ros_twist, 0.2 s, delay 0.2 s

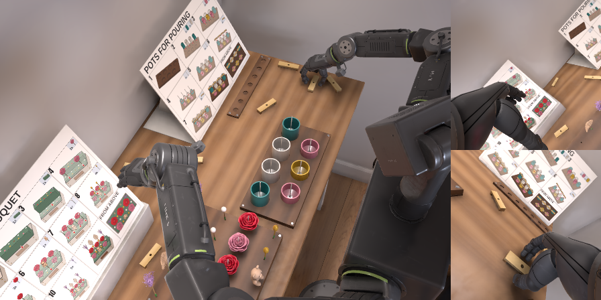R 388 -599 817, 0 0 -100, 100 2 0, 32, tips 13 17 104, 20 62 105, 5 61 105, -8 34 55, -18 33 50. L 541 118 1132, 0 0 -100, -99 17 0, 81, tips 13 10 103, 18 -89 104, 3 -90 105, -11 -90 102, -24 -88 86. Base. Camera 148 532 1993, 27 -53 -81, -91 -41 -4

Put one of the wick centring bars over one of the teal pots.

right_twist: {linear: {x: 0.000, y: 0.000, z: 0.000}, angular: {x: 0.00, y: 0.00, z: 0.00}}
right_gripper: {position: 0.023}
right_thumb: {thumb_x: 0.001, thumb_y: 0.040, thumb_z: -0.001}
right_index: {index_x: 0.000, index_y: -0.024, index_z: 0.004}
right_middle: {middle_x: 0.000, middle_y: -0.026, middle_z: 0.000}
right_ring: {ring_x: 0.000, ring_y: 0.000, ring_z: 0.000}
right_little: {little_x: 0.000, little_y: 0.000, little_z: 0.000}
left_twist: {linear: {x: 0.000, y: 0.000, z: 0.000}, angular: {x: 0.00, y: 0.00, z: 0.00}}
left_gripper: {position: 0.081}
left_thumb: {thumb_x: 0.000, thumb_y: 0.000, thumb_z: 0.000}
left_index: {index_x: 0.000, index_y: 0.000, index_z: 0.000}
left_middle: {middle_x: 0.000, middle_y: 0.000, middle_z: 0.000}
left_ring: {ring_x: 0.000, ring_y: 0.000, ring_z: 0.000}
left_little: {little_x: 0.000, little_y: 0.000, little_z: 0.000}
cmd_vel: {linear: {x: 0.000, y: 0.000}, angular: {z: 0.00}}
